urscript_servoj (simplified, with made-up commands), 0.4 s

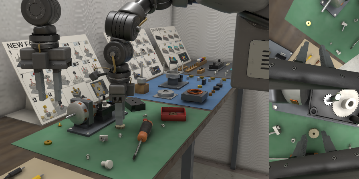R joints 99 -11 -119 87 -60 10 -14, 469 48 32, 0 0 -100, 38 -92 0, 39. L joints 112 30 -118 98 -71 17 88, 549 256 151, 0 0 -100, -92 -39 0, 30. Torso joints 748. Base. Camera 57 739 345, 45 -86 -26, -89 -46 -1
right: servoj([1.7229, -0.1920, -2.0691, 1.5127, -1.0492, 0.1783, -0.2466])
right: rq_move(165)
left: servoj([1.9521, 0.5241, -2.0583, 1.7024, -1.2407, 0.2900, 1.5426])
left: rq_move(186)
set_torso([0.748])
set_base([0.000, 0.000, 0.0000])

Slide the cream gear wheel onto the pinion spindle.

right: servoj([1.6919, -0.1998, -2.0890, 1.4915, -1.0358, 0.1594, -0.2665])
left: servoj([1.9519, 0.5236, -2.0585, 1.7016, -1.2407, 0.2904, 1.5422])
set_base([0.000, 0.000, -0.0001])
